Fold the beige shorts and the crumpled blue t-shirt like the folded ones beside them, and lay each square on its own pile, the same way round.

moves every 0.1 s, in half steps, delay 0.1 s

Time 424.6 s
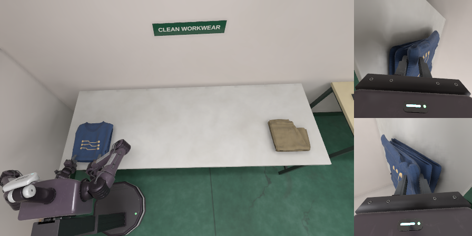C564 R323874347479553582513585449028e390803343 L271874347499553585499415553028e204808295

R508494472500496500506 L495496472499500502505e492508475
R512482484500494500500 L490482484e487496473
R512468495500490500505 L490470494500498500505e479490466
R513454500500490500500 L490454499e476482461
R511446502500492500505 L490446502500500500505e474476457
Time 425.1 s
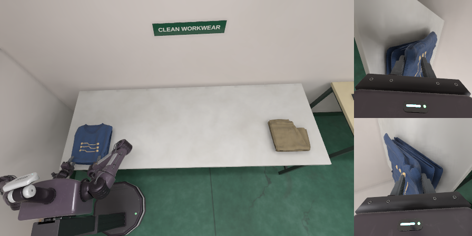C564 R325869343473553580517585450040e393802343 L268869343499554584499416554040e201809286

R509452508498496499500 L493450508499500502500e474476462
R508464515497502497506 L497462513497500500505e481476476
R508470525496504499500 L498470524496500499500e482468487
R507472535496502499505 L497472534496500499506
R505472544496502499500 L496472541496500499500
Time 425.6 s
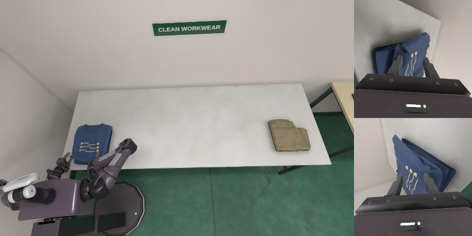C564 R327858348473556579518583447056e404794342 L266858347499556583499417556056e195802278

R503476545496504499505 L498474546494502500505
R502478547496504499500e472396523 L499478547
R505480549496504499506e464366517 L499482547497500500505
R507480551497502497500e479376503 L499482547496500499500
R505480549496502499500e492402491 L499482547494500500500
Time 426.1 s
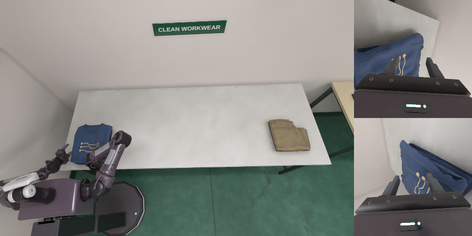C564 R328852362476559577518581444067e400770346 L265852362499559581500419559066e191791277

R502478549496502499505e502430486 L499484547494500500506
R503478552496502499500e523464483 L500484550494502500500
R504478551496504499505e536492483 L498482548493502499505
R504476548496504499500 L499480544493500499500
R503476539491504498506 L500478540492500501506
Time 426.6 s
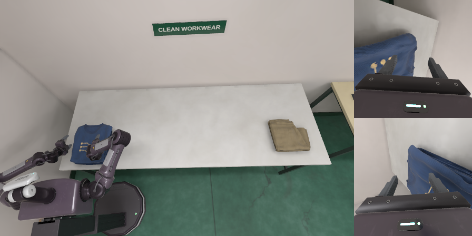C564 R329846376479563575517578440077e403755342 L264846376499563578499422563077e193791284

R501476533486504498500 L501478533484500500500
R501476527479506500506 L501478527477502499506
R503476524472506499500 L499478523471502496500
R505476522470506498506 L499476520469500497506e532480564
R503474521469508497500 L500474518467500495500e529464562
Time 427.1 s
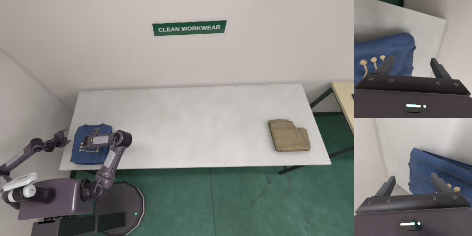C564 R329840386483576562515564425095e407751339 L264840385502577564498436577095e199792298

R501474517467508498506 L501474517467502495506e528454556
R498474514467508498500 L500474516469502497500e535454554
R501476511469508500506 L501476511469502497506e536454550
R501478508469508500500 L503478508469502497500e533438544
R500480506470506498500e484500507 L503480505471502496500e536430538
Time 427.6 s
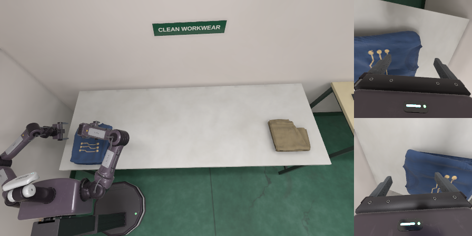C564 R329833391488592537509538408107e404746339 L264834390506593537497463593107e207780313

R497482503473506498500e465492510 L503482503473502498500e536434531
R496486499476508498500e462490510 L503486500476502498500e541442530
R494488498480508499500e465498510 L504488498479500500500e539450528
R493492496482506500500e470502511 L508490497482500500500e542458525
R494494498484504500500 L511492496484502500500e540470524
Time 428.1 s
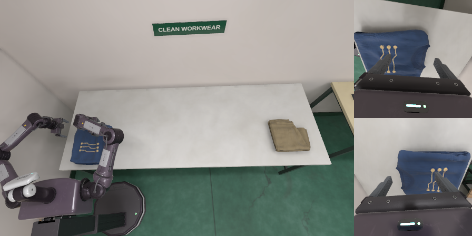C564 R328829392491599515503515401107e396745341 L265830391508599514498486599107e216762321

R494494498487504500500 L510494498489502501500e534478519
R495496496490504499500 L505496497492500501500e528480513
L503496497494500500500
R498498496 L503496497
R500498497500500500500
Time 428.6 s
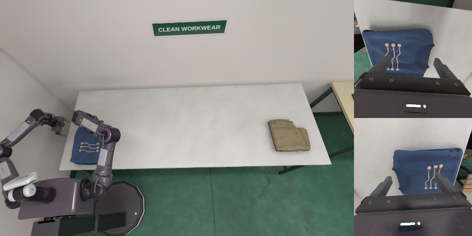C564 R326829392492600505500506400107e391745343 L266829391508600505499495600107e223756324

hold
hold
B502500500
B509501498
B519502496
B528503494
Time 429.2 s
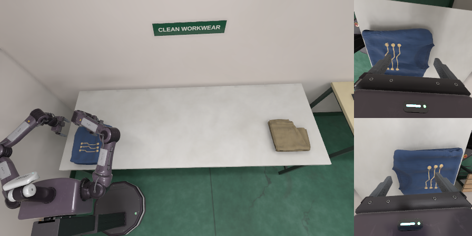C564 R326828392492600506500506400107e390745344 L266828392508600505499495600107e223756326

B534503494
B537504493
B535504493
B531503493
B523502495
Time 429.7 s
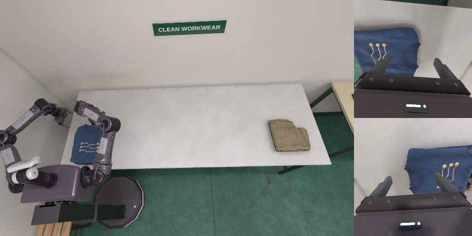C564 R326829412492600505497505400107e389745360 L266829413508600504502495600107e222756346

B514501497
hold
hold
hold
hold
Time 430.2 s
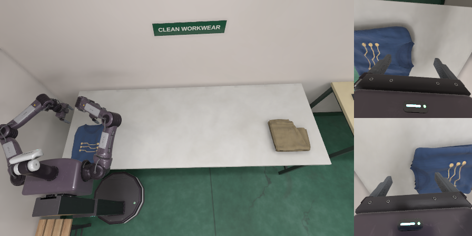C564 R326828417492600506496505400107e389745366 L266828419508600505503495600107e221756354

hold
hold
hold
hold
hold
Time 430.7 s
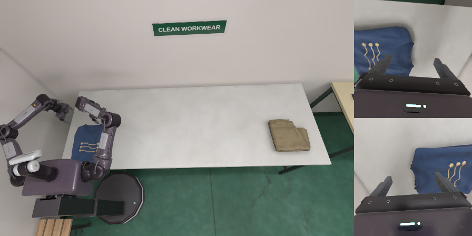C564 R326829418492600505496505400107e389745366 L266829420508600505503495600107e221756354

hold
R500500497500496500500 L501500496
R500500497500492500500 L502500494e506496502
R498500496500488500500 L502500491e507488501
R497500495501484498494 L502500489499500502494e506488500
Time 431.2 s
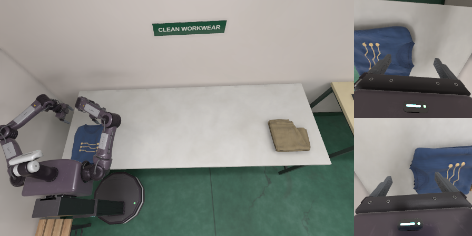C564 R326829417492600505499505400107e389745366 L267829419508600505503495600107e221755354

R497502495501480498500 L502500486e504494501
R495504493500476497488 L502504486499498502488e504496501
R495508493500472497500 L502508486e504496501
R494510495501470498483 L503510484500500503492e504490498
R495514493501468498500 L503512484e503494500
